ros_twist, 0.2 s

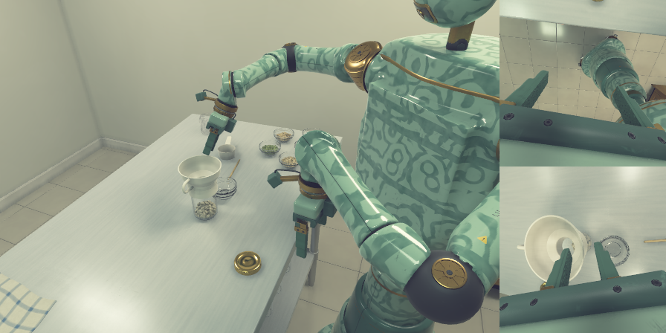R 452 -404 203, 45 -1 -89, -49 -84 -23, 36. L 344 32 188, 0 -1 -100, -79 -61 1, 102. Camera 653 512 729, -28 -79 -54, -93 36 -4

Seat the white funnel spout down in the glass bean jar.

right_twist: {linear: {x: -0.126, y: -0.037, z: 0.150}, angular: {x: 0.00, y: 0.00, z: 0.00}}
right_gripper: {position: 0.036}
left_twist: {linear: {x: 0.000, y: 0.000, z: 0.000}, angular: {x: 0.00, y: 0.00, z: 0.00}}
left_gripper: {position: 0.102}
